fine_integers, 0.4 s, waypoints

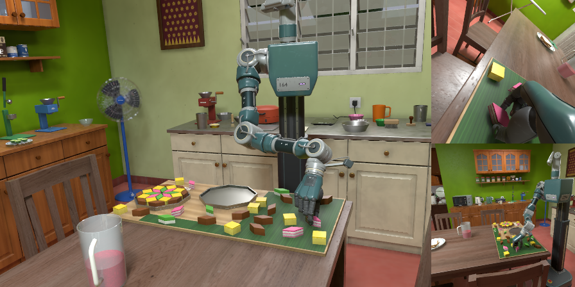R 532 102 784, -1 1 -100, 95 -32 -1, 16, tips 15 25 125, 15 69 125, 6 44 74, -10 40 66, -22 39 59. Base. Camera 1658 109 1302, -94 -27 -22, -26 96 -6
53196,10152,78388,-25458,-18226,38,1592,1508,2548,12471,1526,6906,12535,601,4375,7440,-965,4047,6630,-2155,3939,5948,0,0,0

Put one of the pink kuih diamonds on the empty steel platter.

53187,10146,78394,-25458,-18223,32,643,1513,3202,12471,1530,6310,12538,594,4338,7448,-969,4007,6631,-2064,3916,5922,-4,15,0
